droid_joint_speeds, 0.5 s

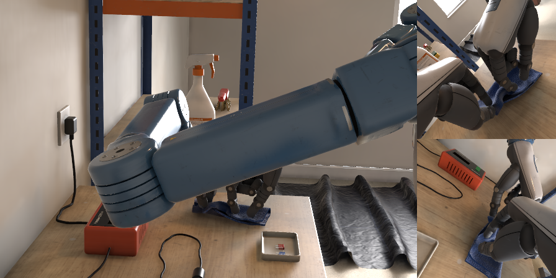R joints 95 26 -120 120 27 -49 87, 616 72 33, 11 9 -99, 76 63 14, 0, tips 22 63 177, 22 100 178, 8 61 105, -14 57 94, -30 56 85. L joints 56 48 -63 103 85 -57 -26, 703 137 48, 2 -7 -100, -34 94 -7, 0, tips 22 -57 175, 23 -79 176, 9 -64 89, -14 -61 80, -32 -60 73. Torso joints 420. Camera -475 1171 589, 73 -64 -24, -66 -75 3

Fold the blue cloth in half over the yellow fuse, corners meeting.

[-0.04, 0.00, 0.00, -0.02, -0.03, 0.00, 0.00, 1.00, 0.000, -0.003, 0.000, 0.001, -0.015, 0.000, 0.000, 0.000, 0.000, 0.000, 0.000, 0.000, 0.000, 0.000, 0.000, 0.00, 0.00, 0.00, 0.00, 0.00, 0.00, 0.00, 1.00, 0.000, 0.000, 0.000, 0.000, 0.000, 0.000, 0.000, 0.000, 0.000, 0.000, 0.000, 0.000, 0.000, 0.000, 0.000, 0.000]
